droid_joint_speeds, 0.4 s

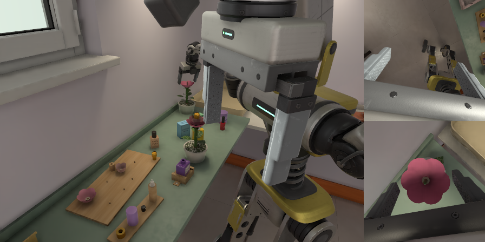R joints 69 130 -90 71 -80 61 27, 10 -792 200, 3 -34 -94, -100 -8 0, 91. L joints -21 145 46 73 138 -111 25, 397 282 517, 0 0 -100, 0 -100 0, 110. Torso joints 465. Base. Camera 536 471 655, -32 -82 -46, -93 36 1

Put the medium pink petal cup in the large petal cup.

[-0.09, 0.12, 0.19, 0.48, -0.10, 0.08, 0.22, 0.17, 0.00, 0.00, 0.00, 0.00, 0.00, 0.00, 0.00, 0.00, -0.001, 0.000, 0.000, 0.000]
